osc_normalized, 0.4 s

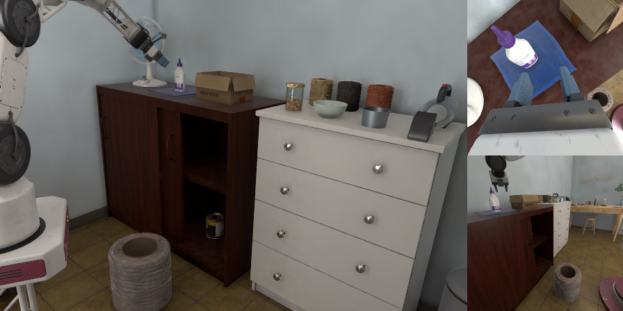R 659 913 1065, 73 -2 -68, -3 -100 0, 50. Camera 267 -981 1212, 37 87 -32, 92 -38 3

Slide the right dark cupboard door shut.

[-0.348, -0.454, -0.099, -0.004, 0.237, 0.112, -0.06]
